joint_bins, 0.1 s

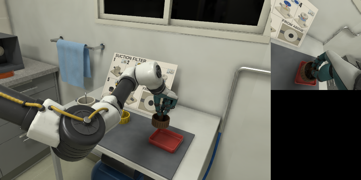R joints 12 58 84 37 -68 36, 455 -631 156, 0 1 -100, 78 -62 -1, 6, tips 14 37 124, 24 58 126, 6 58 125, -10 43 56, -22 41 51. Torso joints 456. Base. Camera -234 -650 568, 89 17 -42, 20 -98 4

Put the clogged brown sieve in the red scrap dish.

129 124 120 124 132 127 0 128 128 128 128 128 128 128 128 128 128 128 128 128 128 128 128 128 128 128
